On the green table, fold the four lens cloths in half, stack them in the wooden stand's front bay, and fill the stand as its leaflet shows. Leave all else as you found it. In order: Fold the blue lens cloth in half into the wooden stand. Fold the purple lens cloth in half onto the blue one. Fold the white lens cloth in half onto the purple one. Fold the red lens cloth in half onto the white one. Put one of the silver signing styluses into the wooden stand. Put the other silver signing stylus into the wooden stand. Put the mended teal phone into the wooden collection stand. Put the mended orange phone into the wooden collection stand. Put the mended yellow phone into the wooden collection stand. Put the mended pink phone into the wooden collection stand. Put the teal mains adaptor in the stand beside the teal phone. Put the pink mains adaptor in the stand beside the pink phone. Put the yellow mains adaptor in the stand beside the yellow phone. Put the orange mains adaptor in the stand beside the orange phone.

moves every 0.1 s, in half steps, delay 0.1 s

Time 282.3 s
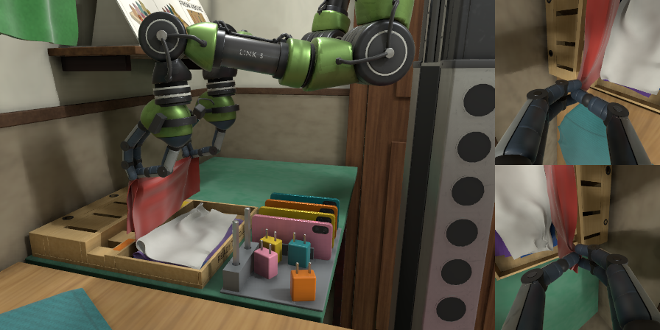C514 R468544456447583517421444526000t500494641i512505646m488507645e549489508 L451544412447583518579556474000t500499639i512497643m488496644e553493417

L502498502
hold
R504498502 L504496502
R506496501 L506494501
R506494501 L512494499498500502500
R508494501 L514494498
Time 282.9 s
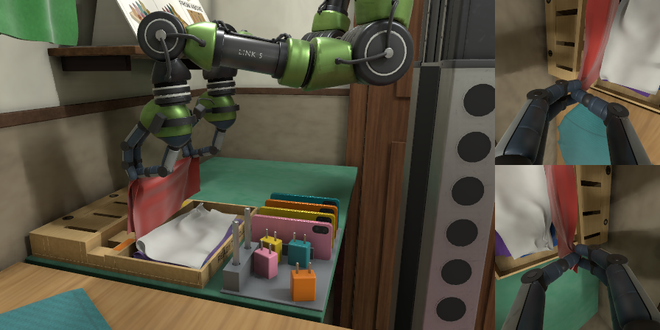C514 R468543456447583517421444526000t500494641i512505646m488507645e549489508 L451543412447583518579556474000t500499639i512497643m488496644e553494417

R508494501 L519494496
R510496499 L521494496
R510498499 L525496495
R512500499 L527498495
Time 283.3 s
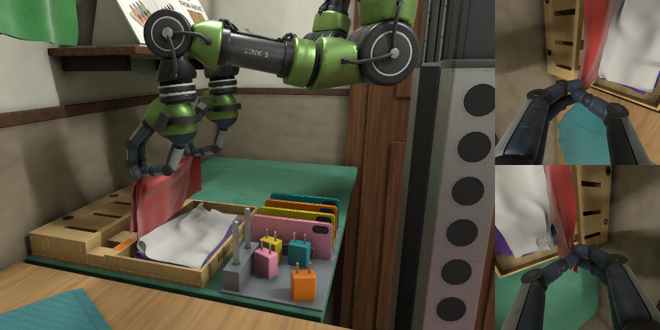C514 R469543456447583517421444526000t500494641i512505646m488507645e550489508 L454543411447583517579556474000t500499639i512497643m488496644e556494417

R510500499 L525500495
R510502499 L519502496
R508506499 L512506497
R508512499 L506512501
